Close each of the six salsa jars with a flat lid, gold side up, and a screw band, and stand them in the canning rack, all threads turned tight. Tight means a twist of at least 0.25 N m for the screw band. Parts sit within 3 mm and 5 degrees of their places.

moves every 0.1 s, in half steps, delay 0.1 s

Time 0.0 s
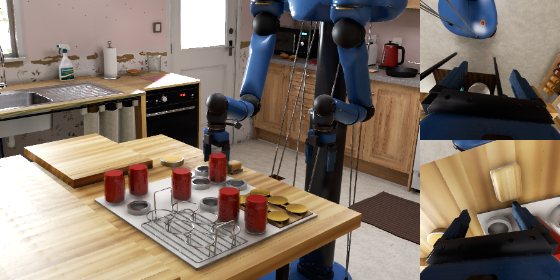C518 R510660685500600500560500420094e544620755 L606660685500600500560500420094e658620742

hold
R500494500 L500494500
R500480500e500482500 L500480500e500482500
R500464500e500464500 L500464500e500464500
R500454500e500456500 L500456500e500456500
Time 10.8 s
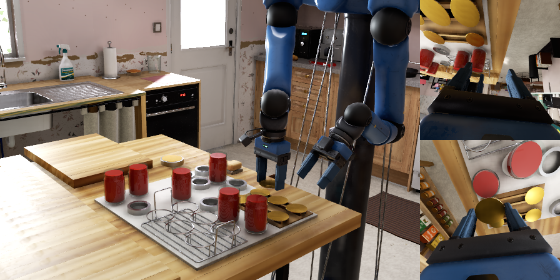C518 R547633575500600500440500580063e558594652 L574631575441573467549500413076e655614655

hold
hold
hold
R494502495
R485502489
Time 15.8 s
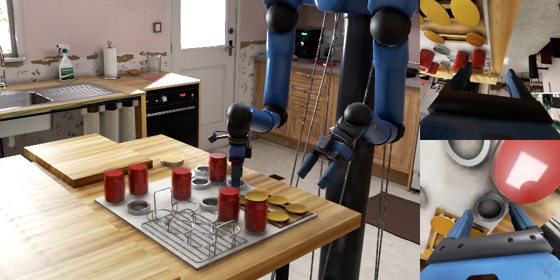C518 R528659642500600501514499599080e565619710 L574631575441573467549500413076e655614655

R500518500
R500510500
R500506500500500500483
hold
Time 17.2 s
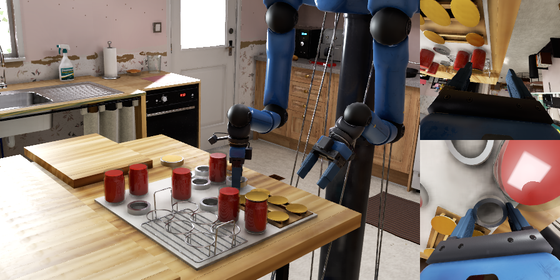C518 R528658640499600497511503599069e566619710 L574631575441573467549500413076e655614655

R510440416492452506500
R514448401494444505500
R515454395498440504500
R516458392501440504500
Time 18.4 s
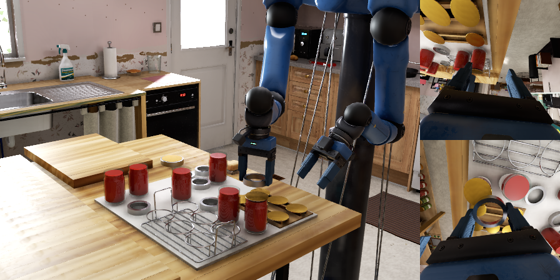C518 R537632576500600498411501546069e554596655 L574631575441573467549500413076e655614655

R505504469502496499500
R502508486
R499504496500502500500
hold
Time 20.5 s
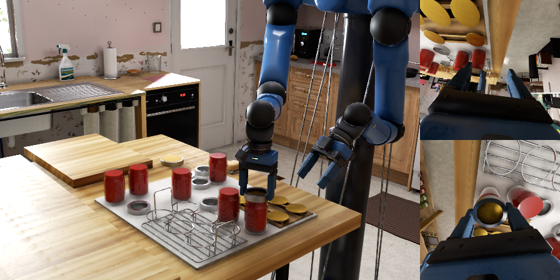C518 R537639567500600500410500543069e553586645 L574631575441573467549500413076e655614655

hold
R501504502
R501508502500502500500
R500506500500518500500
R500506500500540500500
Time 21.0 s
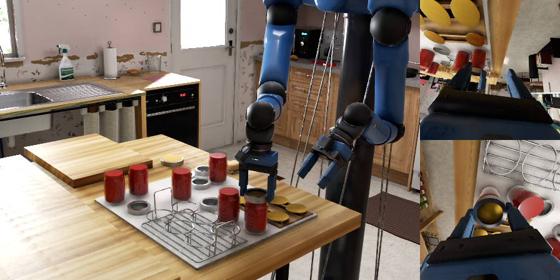C518 R537640567500600500411500545069e553586645 L574630575441573467549500413076e655614655

R500506500500570500500
R500506500500596500500
R500506500500610500500
R500506500500614500500
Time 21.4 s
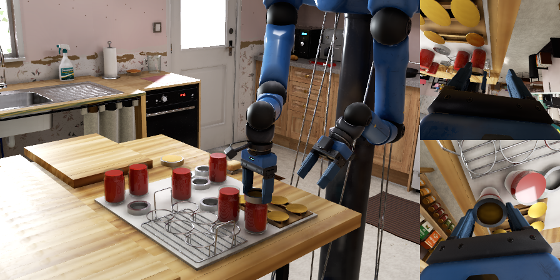C518 R537640567500600500451500587069e553585645 L574630576441573467549500413076e655614655

R500506500500612500500
R500506500500612500500
R500506500500612500500
R500506500500612500500
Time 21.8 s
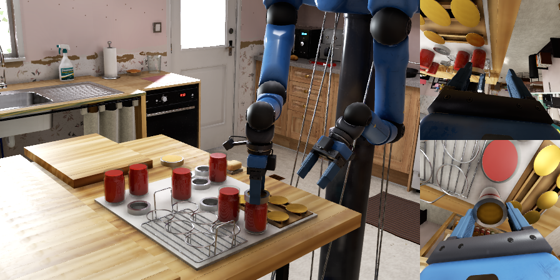C518 R537640567500600500543500590069e553585645 L574630576441573467549500413076e655614655

R500506500500612500500
R500506500500614500500
R500506500500614500500
R500506500500612500500
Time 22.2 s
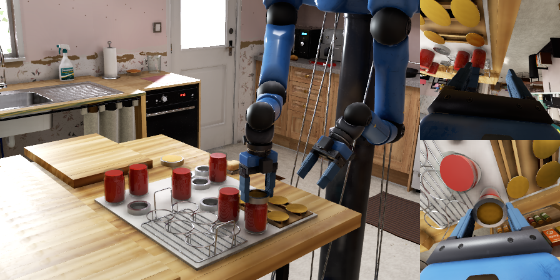C518 R537640567500600500596500527069e553585645 L574630576441573467549500413076e655614655

R500506500500612500500
R500506500500612500500
R500506500500612500500
R500506500500612500500
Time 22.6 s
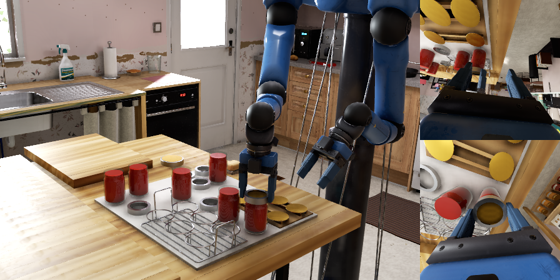C518 R537640567500600500589500455069e553585645 L574630576441573467549500413076e655614655

R500506500500614500500
R500506500500614500500
R500506500500612500500
R500506500500612500500
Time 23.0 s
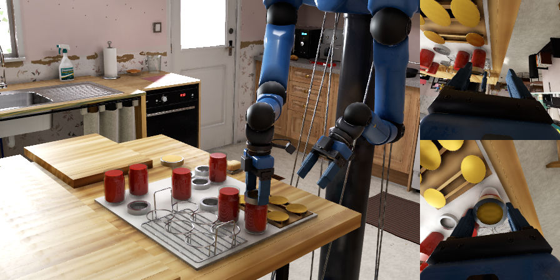C518 R537641567500600500524500403069e553585645 L574630576441573467549500413076e655614655

R500506500500612500500
R500506500500612500500
R501506502500614500500
R501506502500612500500
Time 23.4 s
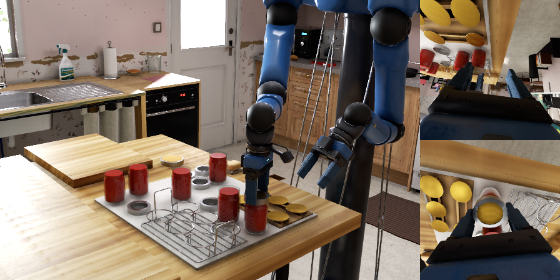C518 R537641567500600500443499418069e553586645 L574630576441573467549500413076e655614655

R500506500502610499500
R500506500500604500500
R501506502500576500500
R500506503502546499514
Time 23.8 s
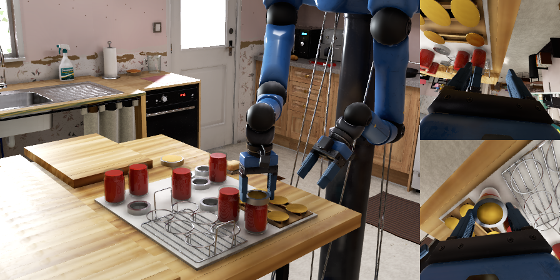C518 R537641567499600500402499482069e553585645 L574630575441573467549500413076e655614655

R500506503502524499500
hold
hold
hold
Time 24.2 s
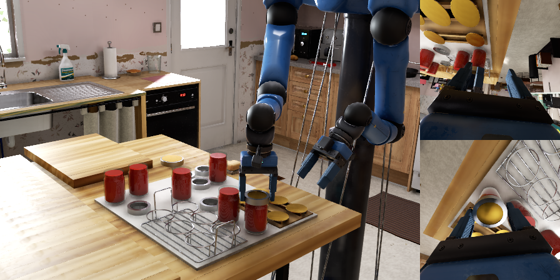C518 R537641567500600500400500497079e553585645 L574631575441573467549500413076e655614655

hold
R500496500500498500500
R500488500500494500500 L497502500
R500480500500486500500 L492504499
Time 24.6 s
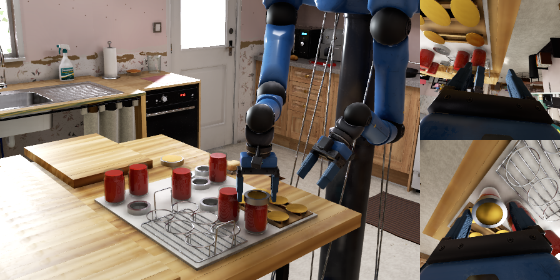C518 R537641567500600500400500494083e553585645 L574631575441573467549500413076e655614655

R500476500500464500500 L479510498498506501500
R500480500500440500500 L465518496498512504500
R502488499500418500500 L454526494498516507500
R500492500500404500500 L446528494498518507500
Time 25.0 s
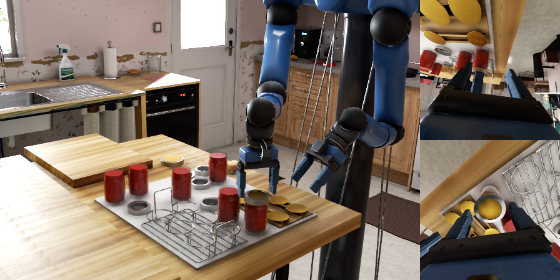C518 R537637567500600500408500462083e553585645 L568634575437572470544500410076e654615652

R500496500500396500500 L449526495498516507500
R500500500500394500500 L455522496498514504500
R501500502500394500500 L465518496498510504500
R501500502502394499500 L476512498500506503500
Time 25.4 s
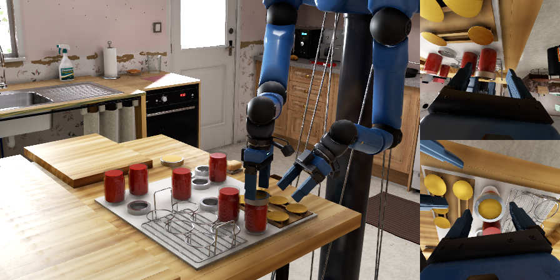C518 R537636567499600500463500407083e553585645 L557639573431569476533500406076e650617646

R500500500502394499500 L487506499
R500498500500394500500 L494504499
R500498500499394498500
R501500502500394500500
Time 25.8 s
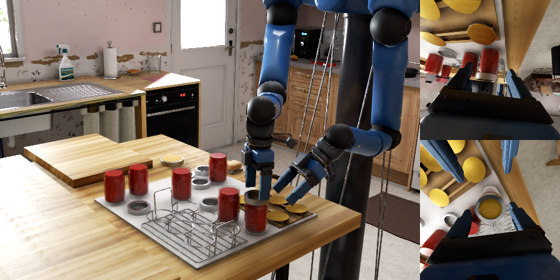C518 R537636567500600500542500409083e553585645 L555641573431568477531500405076e649617644

R498500501500394500500
R501500502500394500500
R500500500500394500500
R500500500500394500500
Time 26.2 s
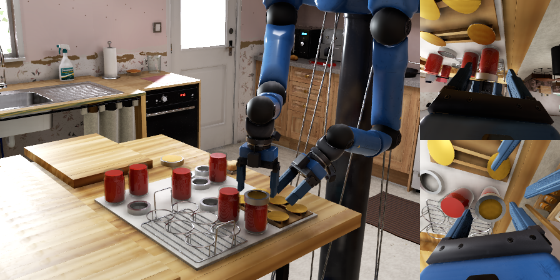C518 R537636567500600500595500467083e553585645 L555641573431568477531500405076e648617644

R500498500500394500500
R500498500500394500500
R500500500500394500500
R501500502500394500500
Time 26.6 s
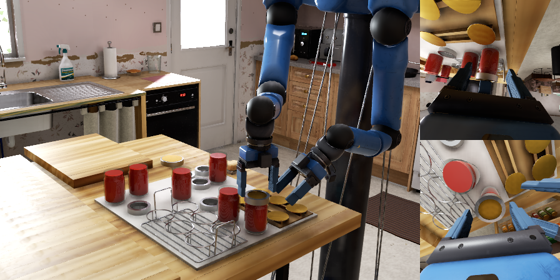C518 R537636567500600500583500555083e553585645 L555641573431568477531500405076e649617644

R501500502500394500500
R500500500500394500500
R500500500500394500500
R500498500500394500500
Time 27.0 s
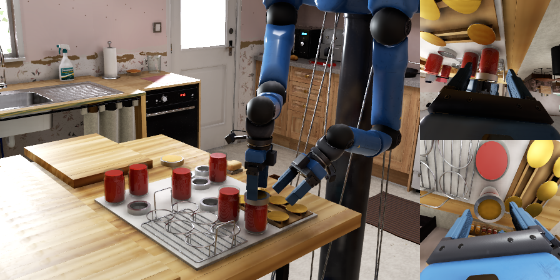C518 R537636567500600500527500596083e553585645 L555641573431568477531500405076e649617644

R500498500500398500500
R500500500500408500500
R500500500500436500500
R500498500499464498500
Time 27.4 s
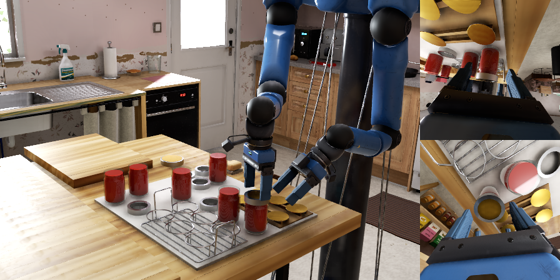C518 R537636567500600501457499590083e553585645 L555641573431568477531500405076e649617644

R500498500499484498500
hold
hold
R500506500
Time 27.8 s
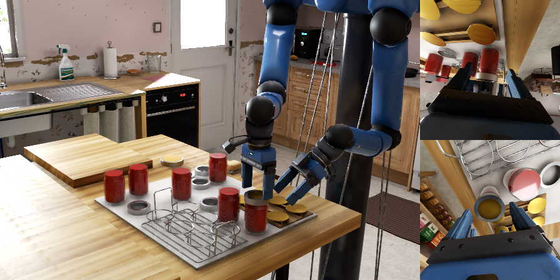C518 R537636567501600500447500585083e553585645 L555641573431568477531500405076e649617644

R500512500
R500514500
R502510499500500503477
R500506500
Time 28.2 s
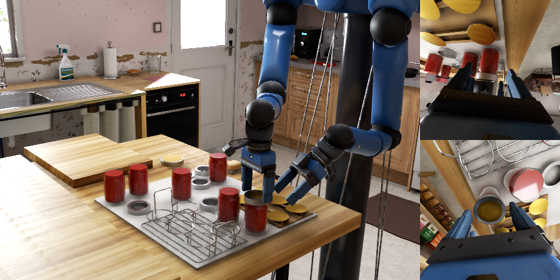C518 R537639567500600500447500585083e553585645 L555641573431568477531500405076e649617644

R500502500500500500500
hold
hold
hold
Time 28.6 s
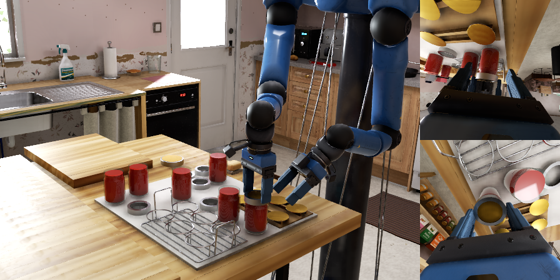C518 R537639567500600500447500585070e553585645 L555641573431568477531500405076e649617644

R501498502500504500500
R501500502500518500500
R500504500500538500500
R500504500500568500500
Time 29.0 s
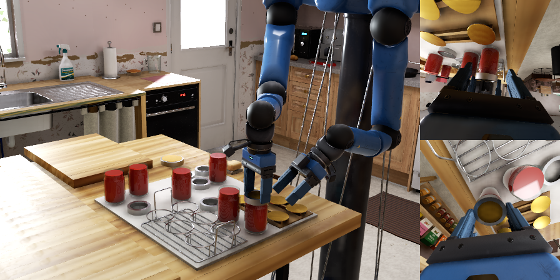C518 R537639567500600500456500590069e553585645 L555641573431568477531500405076e649617644

R500504500500596500500
R500504500500608500500
R500504500500610500500
R500504500500610500500
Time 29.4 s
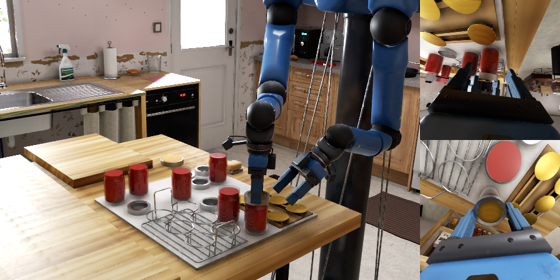C518 R537639567500600500526500597069e553585645 L555641573431568477531500405076e649617644

R500504500500610500500 L497500500
R500504500500610500500 L490508497
R499504498500610500500 L482518493
R499504498500610500500 L465534486
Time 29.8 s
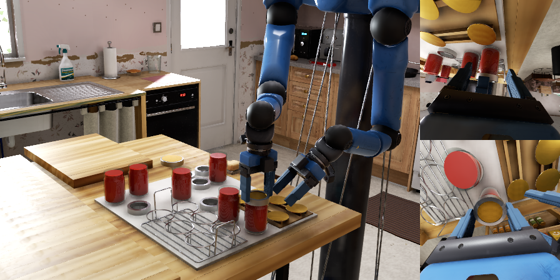C518 R537640567500600500589500546069e553585645 L554642573431568477531500405076e648618643

R499504498500610500500 L446542480
R499504498500610500500 L440538479
R499504498500610500500 L444528481
R500504500500608500500 L455516486
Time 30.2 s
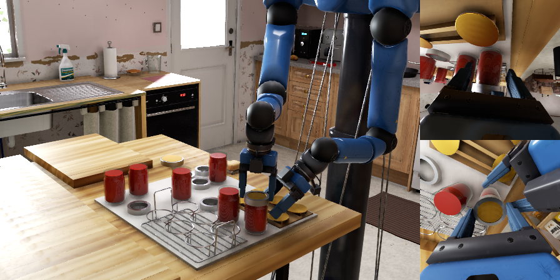C518 R537640567500600500593500464069e553585645 L542651569431568477531500405076e643619637

R501504502500602500500 L467506489
R502504503500574500500 L481502494
R501502502500546500500 L490500497500500500475
R500502500500522500500
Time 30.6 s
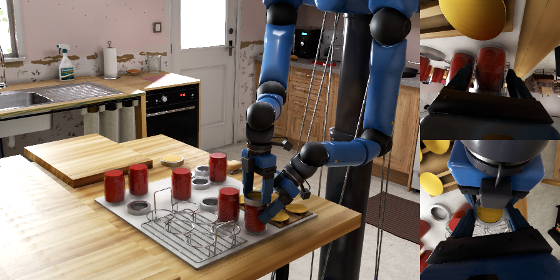C518 R537640567500600500550500413069e553585645 L536652566431568477531500405076e637619632

hold
hold
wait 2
R500502500500502500500
R498502501500516500500
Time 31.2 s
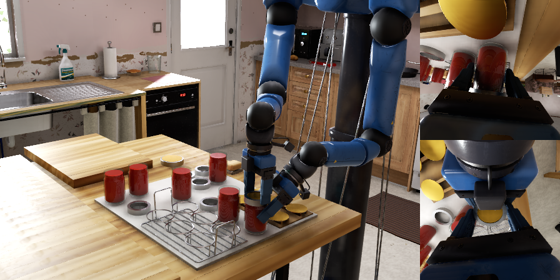C518 R537640567500600500548500412069e553585645 L536652566431568477531500405068e637619632

R498500501500532500500
R500498500500542500500
R500498500500542500500
R500496500500536500500
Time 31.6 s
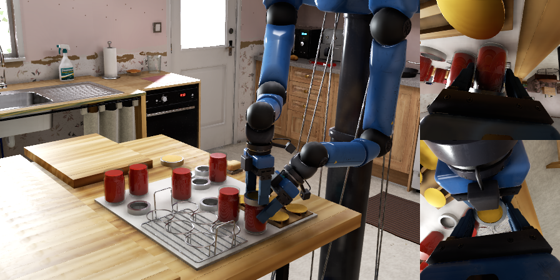C518 R537640567500600500531500405070e553585645 L536652567430568479529500404068e637619631

R500496500500530500500
R500496500500518500500
hold
hold
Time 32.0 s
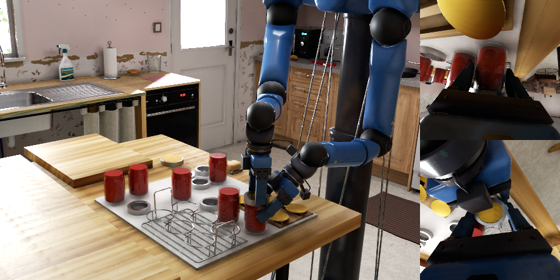C518 R537640567500600500514500401069e553585645 L536652567430568479529500404068e637619631

hold
hold
R500494500
hold
hold
R500494500500504500510
R500494500500504500508
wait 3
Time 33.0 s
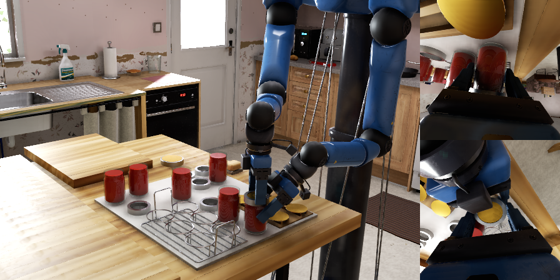C518 R537640567500600500514500401070e553585645 L536652566430568478530500405068e637619631

hold
hold
R501494502
R500484503
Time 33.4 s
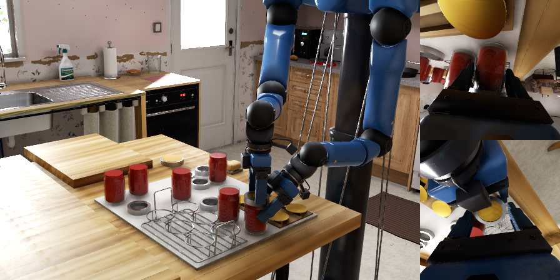C518 R537639567500600500512500401077e553585645 L536652566431568477531500405068e637619632

R500470510496500501500
R500460520490502503500
R499466546485504503500
R498476568482506503500
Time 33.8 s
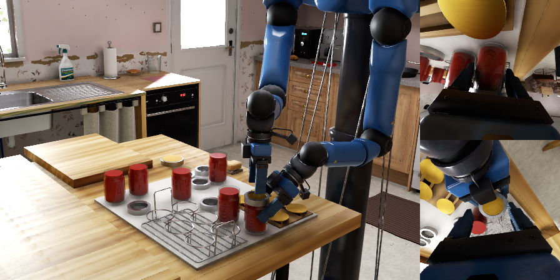C518 R537632570499600494511495401077e554589648 L536652566431568477531500405068e637619632

R497486584482506503500 L501498502
R495492602482508503500 L501492502
R494500618484510505500 L498478501
R496506624488510504500 L497450500498502501500
